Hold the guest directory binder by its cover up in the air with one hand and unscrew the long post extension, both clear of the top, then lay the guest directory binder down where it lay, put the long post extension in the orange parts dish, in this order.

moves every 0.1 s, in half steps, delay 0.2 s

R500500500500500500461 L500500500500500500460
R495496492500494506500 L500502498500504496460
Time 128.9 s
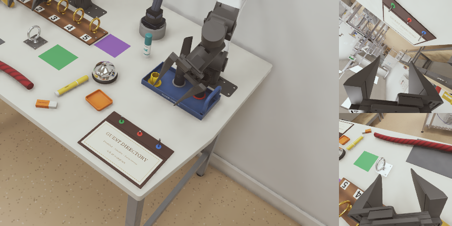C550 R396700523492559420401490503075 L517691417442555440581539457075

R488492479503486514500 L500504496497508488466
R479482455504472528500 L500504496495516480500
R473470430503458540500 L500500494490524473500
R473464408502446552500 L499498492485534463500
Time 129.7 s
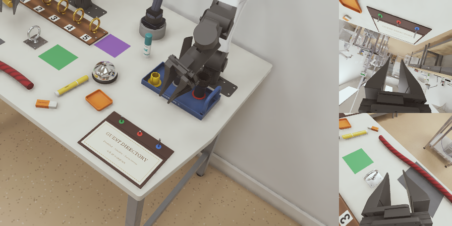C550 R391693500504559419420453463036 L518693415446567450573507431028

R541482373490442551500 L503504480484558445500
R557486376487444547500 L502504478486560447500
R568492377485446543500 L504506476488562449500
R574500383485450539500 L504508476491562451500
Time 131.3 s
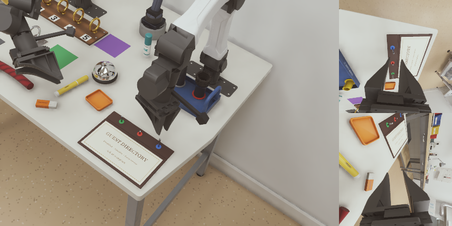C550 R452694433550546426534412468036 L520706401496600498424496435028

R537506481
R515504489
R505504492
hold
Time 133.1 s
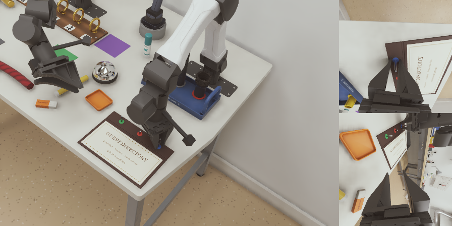C550 R463695430553545428538412473036 L520723401509599505417510445020

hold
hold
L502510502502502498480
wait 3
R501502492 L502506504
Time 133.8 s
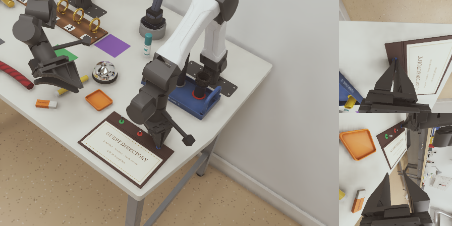C550 R463695430553545428538412473036 L520723401508600505417510445004

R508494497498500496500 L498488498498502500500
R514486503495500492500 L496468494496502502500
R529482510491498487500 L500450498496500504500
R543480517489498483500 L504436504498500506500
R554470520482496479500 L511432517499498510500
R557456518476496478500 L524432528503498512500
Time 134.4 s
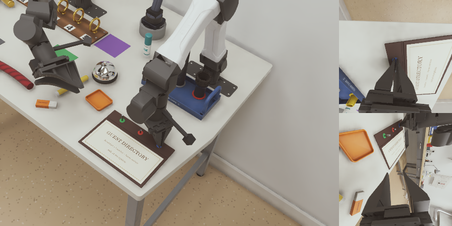C550 R465694430554541427535410474036 L521721402509599507417511445004

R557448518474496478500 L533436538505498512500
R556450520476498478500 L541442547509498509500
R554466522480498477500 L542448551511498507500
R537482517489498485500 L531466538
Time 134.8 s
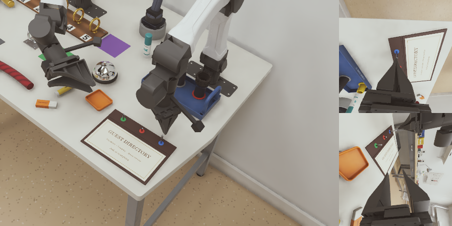C550 R474691432559527424523404484036 L524710406503600508417507444000

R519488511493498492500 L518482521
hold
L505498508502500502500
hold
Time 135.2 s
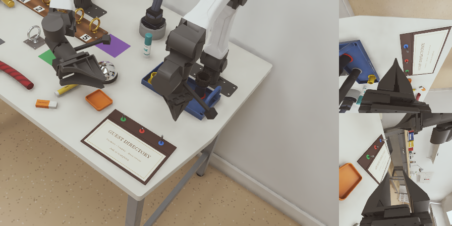C550 R480688434562514422513401492036 L529703412500599511418506444000

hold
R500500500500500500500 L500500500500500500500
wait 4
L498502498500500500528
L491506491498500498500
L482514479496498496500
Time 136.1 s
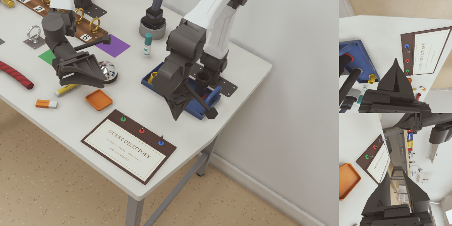C550 R480687434561514422513401493036 L529703412500599512418507444000

L474520470493500492500
L465524464491502493500
L463526464489504493500
L466532468489502493500
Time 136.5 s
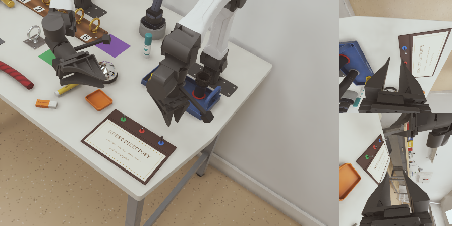C550 R480687434561514422513401493036 L526706409504599510418509444028

L477544480493502492500
L489556493497500492492
L498560500
L502562506502500496500
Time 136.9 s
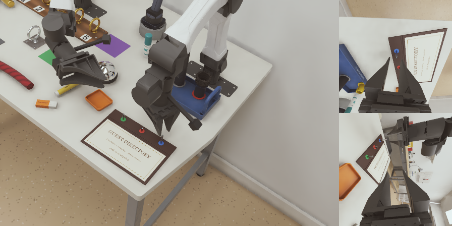C550 R480687434561514422513401493036 L521712405508600506417509445028

L502552504
L502542504
hold
L502518504
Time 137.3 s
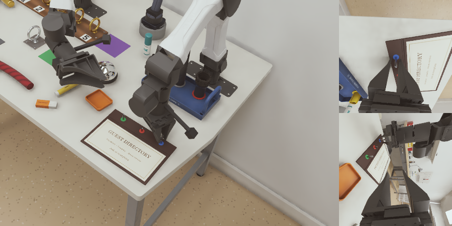C550 R480687434561514422513401493036 L521721405509599506417510445020

hold
hold
hold
L502510504502500498480
hold
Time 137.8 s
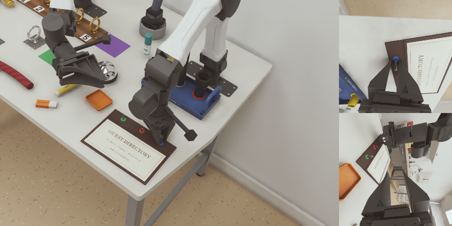C550 R480687434561514422513401493036 L521722405509599506417510445020

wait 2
R504502502 L500498500500500498500
R506508504502498498500 L494480494498500500500
R508508503 L494462494496500502500
R510504501500496496500 L498450494496500506500
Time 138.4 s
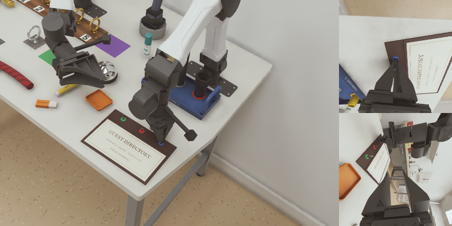C550 R481687434562514422513401493036 L521722405509599506417510445004

R512500501498494496500 L504440500497500510500
R514496499498494496500 L508428503497500514500
R514494497496494496500 L517422509499498516500
R514492495 L523420514501498516500
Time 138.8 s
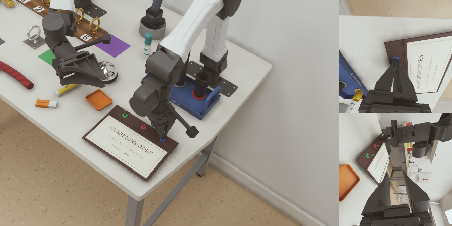C550 R481687434563512423512401494036 L523718407509599508417512445004

R514492497496494494500 L525424520501498516500
R514492497 L524428522501498514500
R512494497496496496500 L519436519501498514500
R512496497496496496500 L511450511499498512500
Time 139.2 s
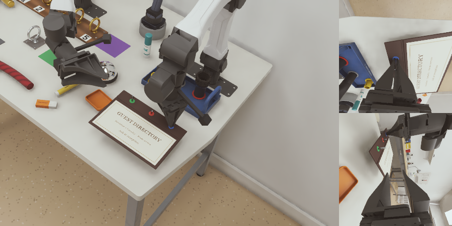C550 R482686434564510424510401496036 L528707411503599511418508444004

L504466506499500510500
L498476500497500508500
hold
hold
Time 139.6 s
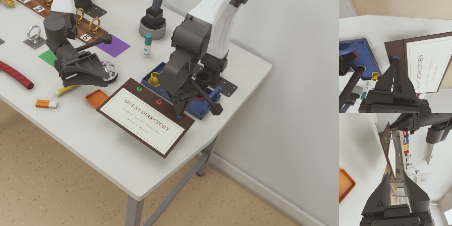C550 R483685434565508424509400497036 L532700415499599515418507443004

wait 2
R514508493
R521516486498498496500
R532524476498500494500
R540526467499500492488
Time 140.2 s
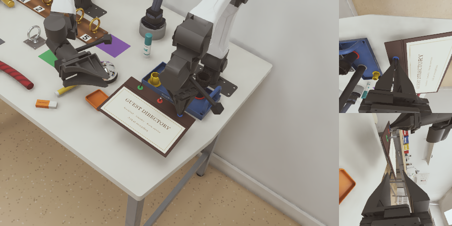C550 R484686433565508425508400497036 L532700415499599515418507443004

R543522459
R543516455502500498500
R535510461
R528510470
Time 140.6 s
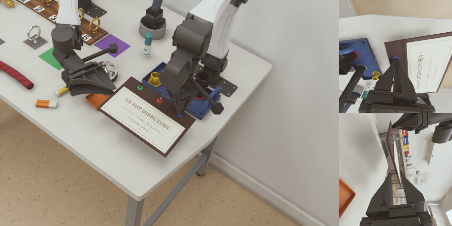C550 R489690429565506425505400497024 L532700415499599515418507443004

R519514483
hold
hold
R506512496504500500476
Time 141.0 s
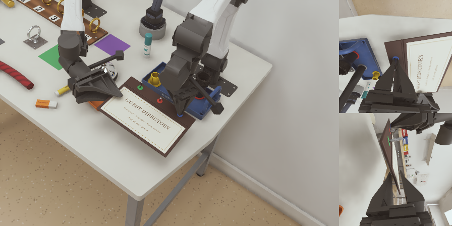C550 R494690423565505424505400499024 L532700415499599515418507443004

hold
hold
hold
L493484492494500506514
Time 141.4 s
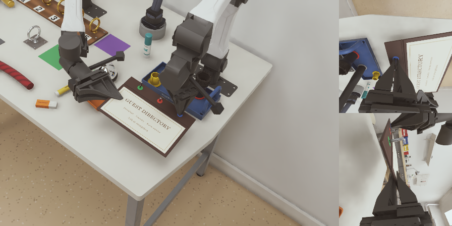C550 R494690423566504425505400498004 L532700415498599515418507443004

hold
hold
hold
L493484492496500506500
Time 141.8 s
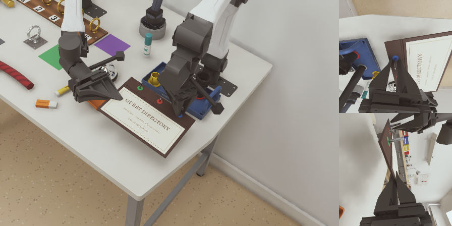C550 R494691423566506425505400497003 L532700415499599514418507443018

L497492490500502506500
L503502492504502504500
hold
L502506496504500500500
